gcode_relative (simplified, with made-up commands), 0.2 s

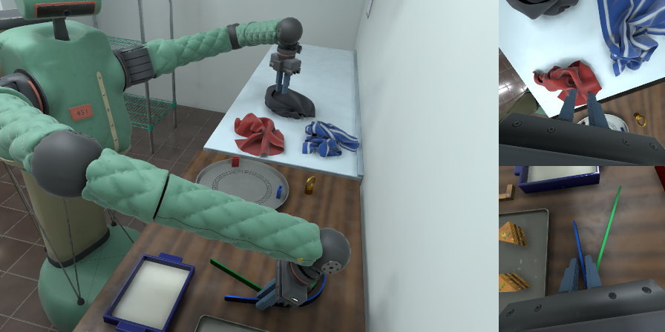R 916 -167 17, -46 -26 -85, -49 87 0, 14. L 560 517 214, 0 0 -100, 96 -28 0, 22. Base. Camera 1115 -634 716, -41 72 -56, 84 54 8

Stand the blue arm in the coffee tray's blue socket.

T1 G91 G1 X-0.1 Y0.4 Z0.3 A-0.1 B0.1 C0.5 S0.0
